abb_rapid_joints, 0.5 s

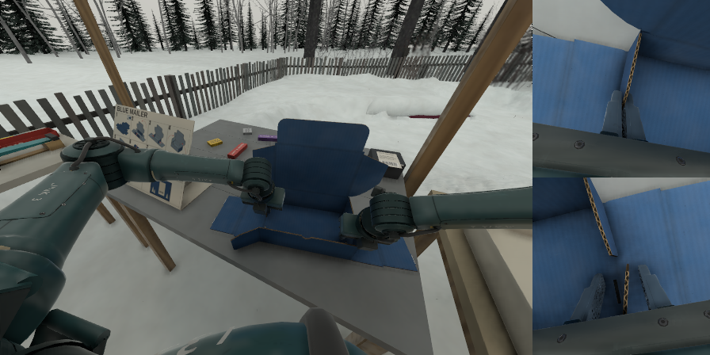R joints 108 35 -127 119 -116 58 -89, 457 -140 27, 40 1 -92, 3 -100 1, 45. L joints 86 37 -97 111 -119 77 -101, 486 115 43, 39 -1 -92, 0 -100 1, 2. Torso joints 299. Base. Head 14 37. Camera 112 21 461, 77 20 -61, 25 -97 0
T_ROB_R: MoveAbsJ [108.4,34.7,-127.0,119.0,-116.2,57.9,-88.7], vmax, fine, tool0;
T_ROB_R: g_MoveTo 45.0;
T_ROB_L: MoveAbsJ [85.9,36.8,-96.7,111.3,-119.1,77.2,-100.7], vmax, fine, tool0;
T_ROB_L: g_MoveTo 2.2;
Set_torso [299.5];
Set_base [0.0,0.0,0.0];
Set_head [14.4,37.4];

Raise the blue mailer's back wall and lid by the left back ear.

T_ROB_R: MoveAbsJ [105.2,31.2,-126.2,110.4,-114.4,55.4,-92.6], vmax, fine, tool0;
T_ROB_R: g_MoveTo 14.0;
T_ROB_L: MoveAbsJ [85.4,36.7,-96.9,110.5,-118.7,76.5,-101.4], vmax, fine, tool0;
T_ROB_L: g_MoveTo 0.0;
